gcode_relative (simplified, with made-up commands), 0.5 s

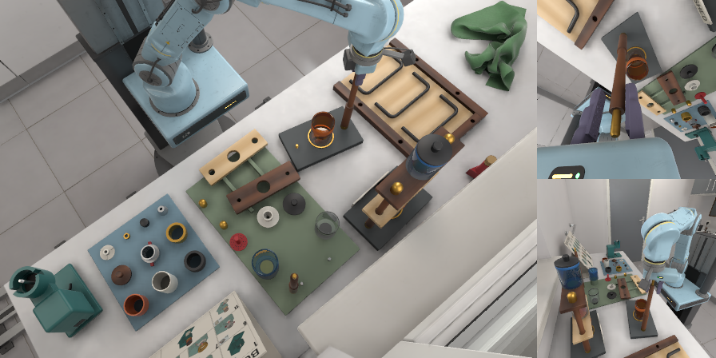R 527 319 271, 0 0 -100, 85 -52 0, 28. Base. Camera 853 -145 1055, -31 18 -93, 61 79 -5

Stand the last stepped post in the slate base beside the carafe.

G91 G1 X3.6 Y-1.9 Z0.7
